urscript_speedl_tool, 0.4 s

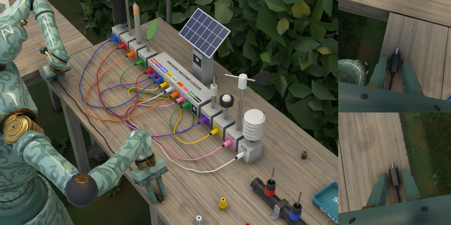R -85 1423 1027, 27 88 -39, -80 -1 -60, 27. L -537 1423 1656, -32 84 43, 81 1 58, 27. Base. Camera 2279, -2 71 71, 100 3 0

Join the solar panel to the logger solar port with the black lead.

speedl(in_tool([-0.001, 0.001, 0.000, 0.00, 0.00, 0.00]), a=5) # right
rq_move(254) # right
speedl(in_tool([0.001, -0.001, 0.000, 0.00, 0.00, 0.00]), a=5) # left
rq_move(254) # left
set_base([0.000, 0.000, 0.000])
